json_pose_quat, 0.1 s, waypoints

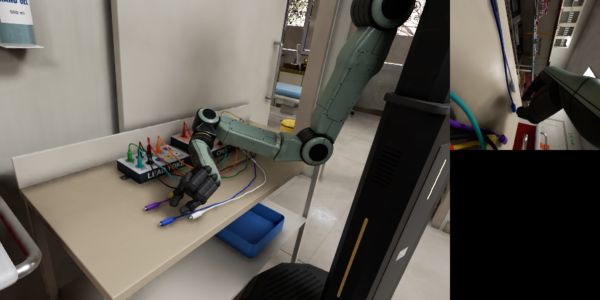R 119 523 41, -21 79 -58, -98 -19 10, 8, tips 20 37 149, 21 75 150, 8 52 89, -13 48 79. Base. Camera -378 748 424, 76 -51 -40, -52 -85 9
{"arm": {"position": [0.119, 0.523, 0.041], "rotation": [0.257, -0.669, 0.584, 0.381], "gripper": 0.008, "thumb": [0.020, 0.037, 0.149], "index": [0.021, 0.075, 0.150], "middle": [0.008, 0.052, 0.089], "ring": [-0.013, 0.048, 0.079]}, "base": [0.000, 0.000, 0.000]}

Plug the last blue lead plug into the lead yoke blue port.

{"arm": {"position": [0.117, 0.524, 0.037], "rotation": [0.254, -0.675, 0.573, 0.390], "index": [0.021, 0.076, 0.150]}, "base": [0.001, 0.000, 0.000]}
